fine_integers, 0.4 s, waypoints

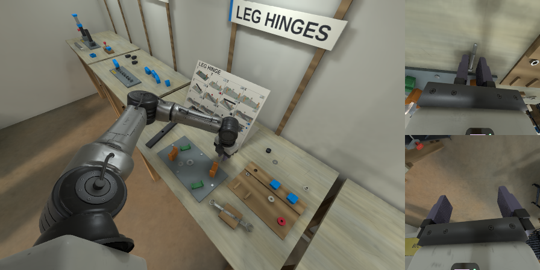R 300 -359 257, 0 0 -100, 0 -100 0, 94. L 440 427 22, 0 0 -100, 31 -95 0, 19. Base. Head 68 49. Camera 189 72 647, 25 61 -75, 93 -37 0
29958,-35903,25743,-31409,-5,-4,9400,43952,42694,2190,-31016,-4893,51,1900,0,0,0,11874,8548

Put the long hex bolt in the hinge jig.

29935,-35922,25745,-31411,-6,0,9400,43859,42737,171,-31036,-4763,38,1900,12,-9,-3,11850,8551
